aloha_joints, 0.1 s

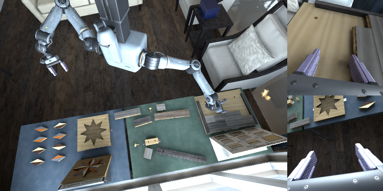R joints 48 134 -50 131 -40 44 -89, 293 -436 342, 35 45 -82, 56 -80 -20, 94. L joints 125 126 -134 68 -35 -58 -43, 15 915 38, -40 68 -61, 86 50 0, 72. Torso joints 433. Base. Camera 670 445 1331, -37 -17 -91, -35 94 -4
[2.173, 2.194, -2.341, 1.194, -0.619, -1.015, -0.755, 0.77, 0.846, 2.345, -0.865, 2.293, -0.693, 0.774, -1.561, 1.00, 0.433, 0.000, 0.000, 0.000]

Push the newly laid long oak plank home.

[2.143, 2.212, -2.308, 1.223, -0.630, -1.015, -0.752, 0.77, 0.846, 2.346, -0.865, 2.294, -0.693, 0.775, -1.562, 1.00, 0.433, 0.000, 0.000, 0.000]
